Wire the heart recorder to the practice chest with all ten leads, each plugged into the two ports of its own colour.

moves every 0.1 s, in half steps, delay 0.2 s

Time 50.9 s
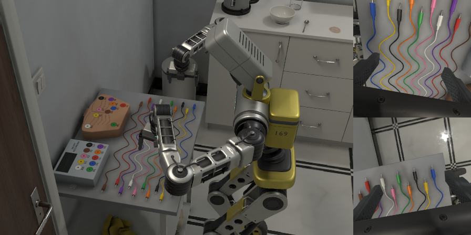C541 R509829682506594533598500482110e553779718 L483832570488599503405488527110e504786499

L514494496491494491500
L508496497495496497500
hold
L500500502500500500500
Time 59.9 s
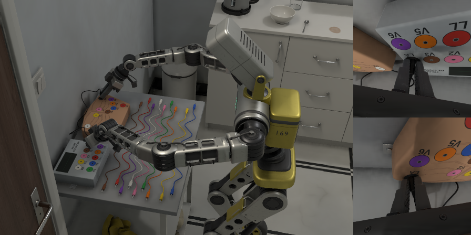C541 R415847679437576485524501403011e520797691 L412847600451576542435500424011e492794530

R502512500501500496500 L502512500497500494500
R500504500 L502502500499500496500
R500498500500500498500 L500496500500500498500
R500496500500500500500 L500496502500500500500
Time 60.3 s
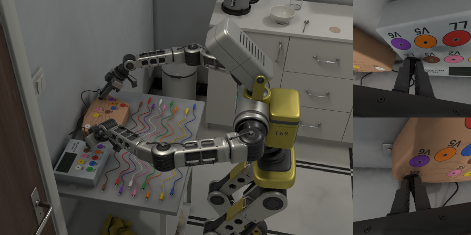C541 R415847679437577485524501403011e520797692 L412847600451577542435500424011e492794530

hold
hold
R500496500500500500510 L500496500500500500510
hold
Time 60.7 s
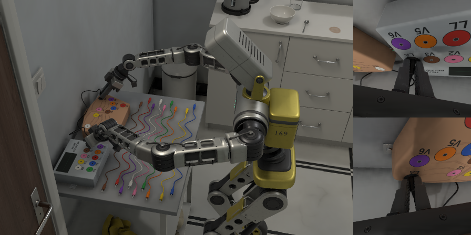C541 R415847679438577485524501403011e520797692 L412847600452577541435500424011e492794530

L500496500
hold
R500500500 L500500500
R506488501504496497500 L504488497496504499500
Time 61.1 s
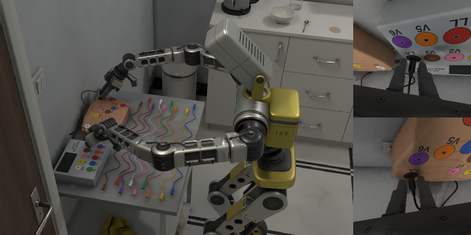C541 R414846679438577485524501403021e520796692 L412846600452577542435500424021e492794530

R510474503509492493500e496472501 L509476493487508496500
R519458505516488486500 L514460486479512493500
R527446504520484481500 L520452481472514490500
R537444507521482479500 L525446476470516490500
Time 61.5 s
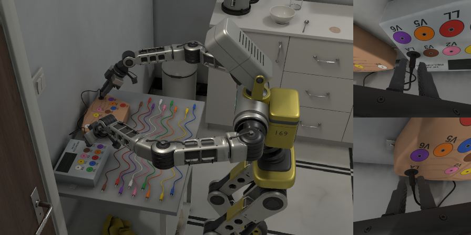C541 R416843679442580486528504404021e520794692 L413843599455581538432497427021e492792530

R546446508523480477500 L531446473468518488500e502446514
R554450509525480476500 L534450469466518489500e504448512
R558456508525480476500 L537454464466518489500
R564464507523480477500 L542462458466516489500
